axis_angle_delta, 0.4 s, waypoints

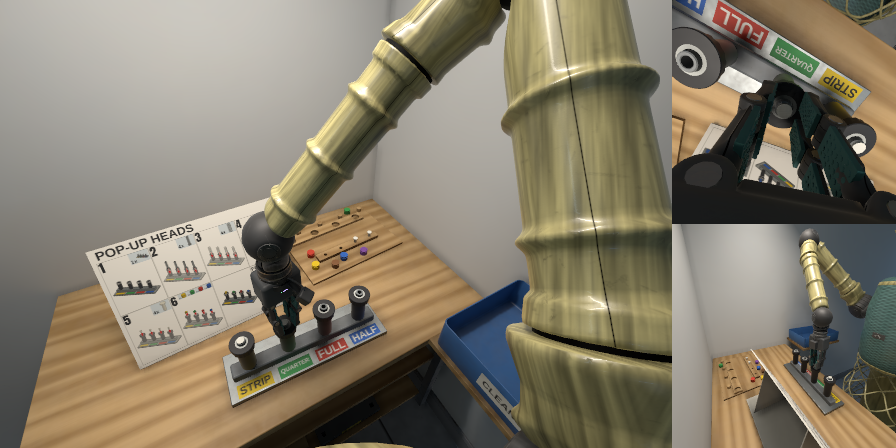R 514 -68 157, -1 1 -100, -28 96 1, 26. Base. Camera 130 -33 712, 72 -30 -63, -38 -93 0

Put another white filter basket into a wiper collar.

position: 2.1 -2.0 4.3; rotation: -0.02 -0.03 -1.00 1.5
base: 0.0 0.0 0.0
